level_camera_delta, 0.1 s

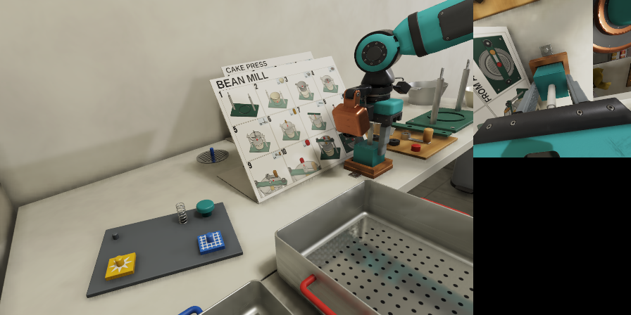R 302 282 630, 0 100 0, 55 0 -83, 52. Camera 343, -5 40 92, 99 11 0

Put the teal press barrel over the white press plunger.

R500500501500500500511
